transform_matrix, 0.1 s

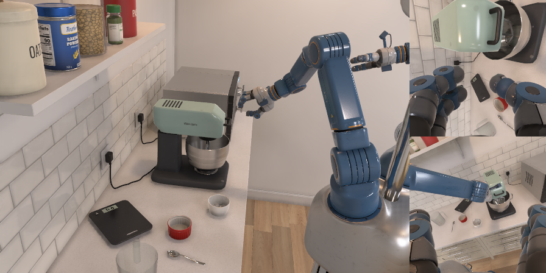R 275 -154 1533, 70 66 -28, 55 -75 -37, 115, tips 0 -72 116, 15 70 117, -15 70 117. L 567 94 1305, 66 43 -61, -38 -51 -77, 29, tips 0 26 115, 15 -25 117, -15 -25 117. Camera -431 1077 1835, 71 -55 -43, -60 -80 5
right matrix: 0.449 0.552 0.703 0.275 -0.109 -0.747 0.656 -0.154 0.887 -0.371 -0.275 1.533; gripper: 0.115; thumb: 0.000 -0.072 0.116; index: 0.015 0.070 0.117; middle: -0.015 0.070 0.117
left matrix: 0.643 -0.381 0.664 0.567 -0.745 -0.512 0.428 0.094 0.177 -0.770 -0.613 1.305; gripper: 0.029; thumb: 0.000 0.026 0.115; index: 0.015 -0.025 0.117; middle: -0.015 -0.025 0.117

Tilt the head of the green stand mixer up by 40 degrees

right matrix: 0.449 0.553 0.702 0.275 -0.109 -0.746 0.657 -0.154 0.887 -0.371 -0.275 1.533
left matrix: 0.670 -0.324 0.668 0.596 -0.737 -0.396 0.547 0.071 0.087 -0.859 -0.505 1.273; gripper: 0.030; thumb: 0.000 0.027 0.116; index: 0.015 -0.025 0.118; middle: -0.015 -0.025 0.118
